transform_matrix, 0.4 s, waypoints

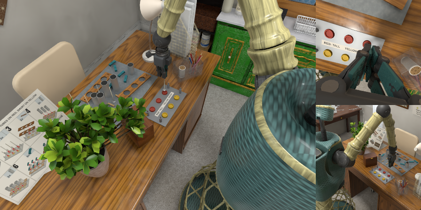R 546 -417 158, 0 0 -100, -21 -98 0, 2. Base. Camera 296 335 942, 21 -56 -80, -95 -32 -3
matrix: 0.978 -0.207 -0.003 0.546 -0.207 -0.978 -0.002 -0.417 -0.002 0.002 -1.000 0.158; gripper: 0.002
base: 0.000 0.000 0.000

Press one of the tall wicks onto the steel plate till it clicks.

matrix: 0.978 -0.207 -0.004 0.544 -0.207 -0.978 -0.005 -0.416 -0.003 0.005 -1.000 0.144; gripper: 0.000
